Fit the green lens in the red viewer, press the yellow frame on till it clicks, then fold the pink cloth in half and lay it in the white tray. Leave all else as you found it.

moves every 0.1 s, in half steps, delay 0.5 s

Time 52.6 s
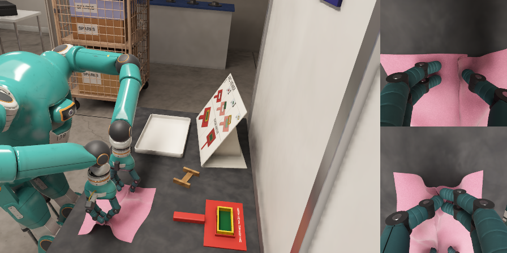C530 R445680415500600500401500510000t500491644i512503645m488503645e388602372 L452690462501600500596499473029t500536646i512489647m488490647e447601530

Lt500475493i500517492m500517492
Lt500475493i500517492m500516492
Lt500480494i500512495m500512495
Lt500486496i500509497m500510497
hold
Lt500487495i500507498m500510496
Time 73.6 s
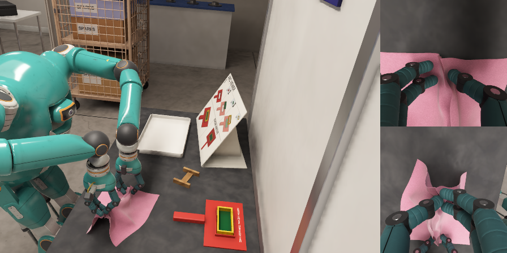C530 R445673415500600500401500510000t500491644i512503645m488503645e387599372 L458690458500600500596500473016t500514644i512478646m488485645e445606526

Lt500498500i500506500
Li500506499m500502500
Lt500498500
Li500507499m500502500
Lt500498500
Lm500502500
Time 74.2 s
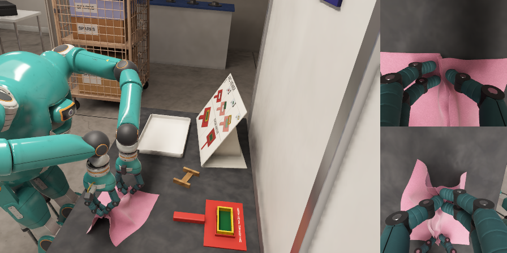C530 R445673415500600500401500510000t500491644i512503645m488503645e387599372 L458690458500600500596500473008t500511643i512482646m488489645e445606526

Li500507499
Lt500498500i500507499m500502500
Lm500502499
Li500507498
Lt500498499i500507498m500502499
Lt500494497i500510497m500505498
Lt500492496i500510497m500507497
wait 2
L503498500m500507498
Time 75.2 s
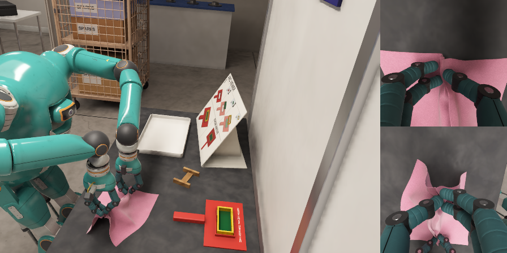C530 R445673415500600500401500510000t500491644i512503645m488503645e387599372 L458690458500600500596500473002t500507643i512485646m488492645e445606526

L503496500
L500492500t500493497
L500486500i500506498
L500478503500498500500m500507497
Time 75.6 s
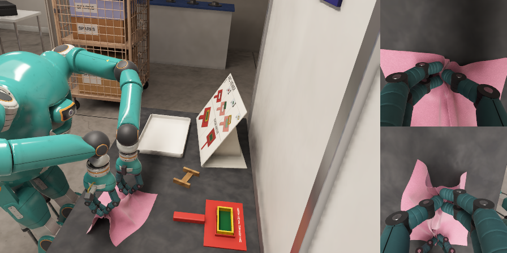C530 R446673415500600500401500510000t500491644i512503645m488503645e387599372 L458691458500600500596500473000t500506642i512491644m488493645e446606526

L500470506500494500500
L497464508500492500500t500492497
L492462512501490501500e501462513
L482460513501488501500i500506498e501458516
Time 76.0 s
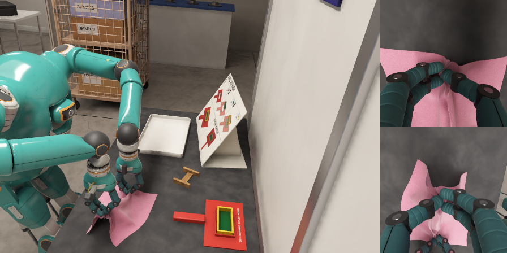C530 R446673415500600500401500510000t500491644i512503645m488503645e387599372 L459690458500600500596500473000t500506643i512492644m488493645e446606527

L471460516500486500500t500492496m500508497
L468462516500488500500i500507498
L474468513500490500500
L481480509501494501500
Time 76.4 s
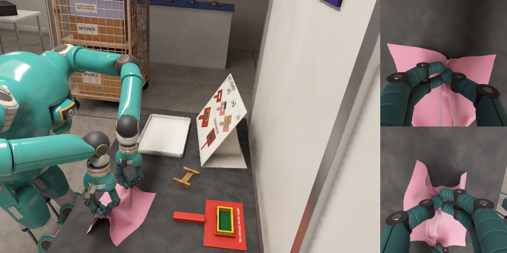C530 R446673415500600500401500510000t500491644i512503645m488503645e387599372 L458683459500600499598499478000t500505643i512492644m488493645e446601529

Lt500491496
Lm500509496
hold
Li500507497
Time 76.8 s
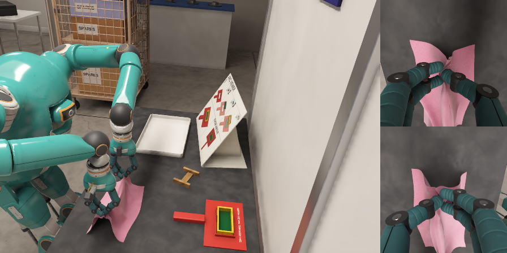C530 R446673415500600500401500510000t500491644i512503645m488503645e387599372 L453674462501600499599499487000t500505643i512492645m488493645e446592532

R500486500499500499500 L500486500
R499464499499500496500 L499464501500498497500
R501444501499502493500 L501444507499498493500
R504436507499502493500 L505438514500500492500
R513446532499500493500 L514448536500500492500
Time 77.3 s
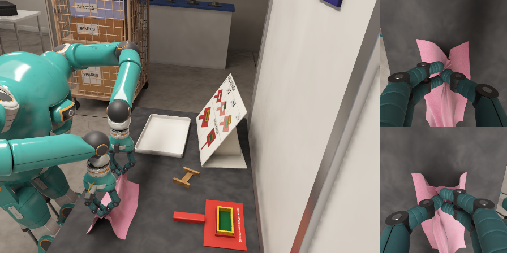C530 R446673414500600500401500510000t500491644i512503645m488503645e387599372 L451673463500600500599500489000t500505643i512492645m488493645e446590534

R526466560500500492500 L524466562499500493500
R535484582500500492500e569510521 L534484581499500493500
R536492589500500494500 L538492588500500494500
R536496592500500494500 L537496591500500494500
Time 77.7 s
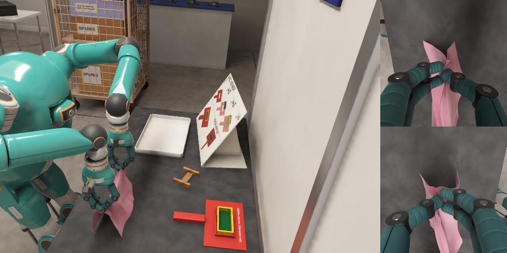C530 R446666414503600500401503511000t500491644i512503645m488503645e385597371 L451666464502600499599498490000t500505643i512492645m488493645e446585535

R536500592499500493500 L536500592500500494500
R537496591500500492500 L536498592500500492500
R537498591500500492500 L537498591500500492500
R537498591499500493500e574506560 L537498591500500494500
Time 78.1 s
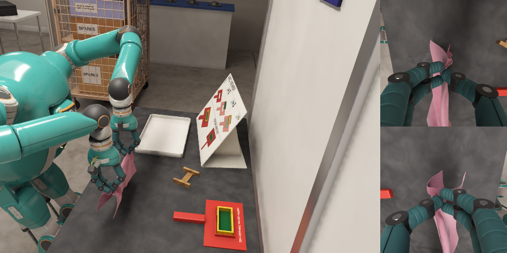C530 R451658426509600499401509511000t500491644i512503644m488503645e392597374 L456658475509600499599491489000t500505643i512492645m488493645e447577547

R536498592499500493500 L537498591500500494500e484492583
R536496592500500492500 L536496592499500493500
R536496589500500492500 L536494589500500492500
R536500589499500493500 L536500589502498493500
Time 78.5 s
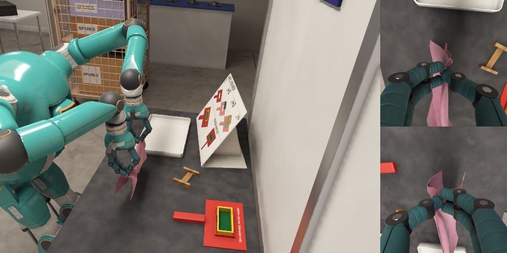C530 R459657445514599498402514511000t500491644i512503645m488503645e411601383 L464657495514599499598486489000t500505643i512492645m488493645e447575566

R537498591500500492500 L536498589499498493500
R536498592500500492500 L537498591499500493500
R535496591500500492500 L536498589500500492500e465506568
R537496591499498493500 L536498589500500492500e464506561
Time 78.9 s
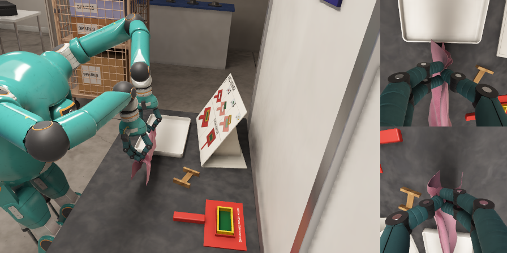C530 R467656465519598498402519511000t500491644i512503645m488503645e426602398 L472656515519598498598481489000t500505643i512492645m488493645e444573584

R537498591499498493500 L538496588499500493500e461508561
R537498591500500492500 L537498591499500493500
R536500589500500492500 L537498591499500493500
R536496589500500492500 L537496591500500492500
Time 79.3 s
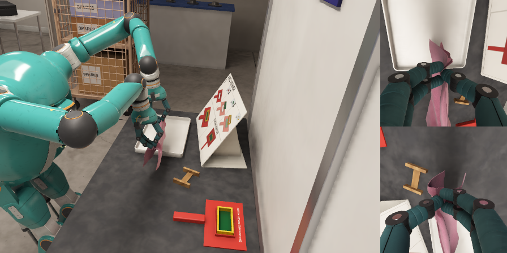C530 R475656484524597497404525511000t500491644i512503645m488503645e437603416 L481656534524597497596476490000t500505643i512492645m488493645e439576601

R535498591500500492500 L537496591500500492500
R535504588500500492500 L536502586499500493500
R535512582500500492500 L535512582499498493500
R529528561 L527530559500498494500e488510514
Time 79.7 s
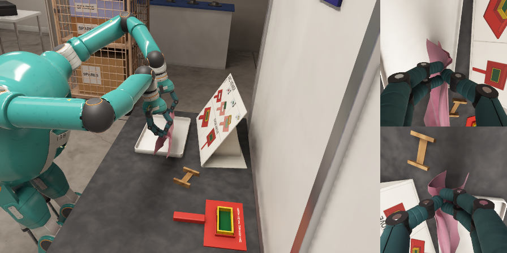C530 R484655504529596496405529510000t500491644i512503645m488503645e443603435 L489655554530595497595470490000t500505643i512492645m488493645e430578614

R520550533 L519550532
R502562511500498497500 L502558511
R481558504 L480558505
R459544505 L460544504500500500500
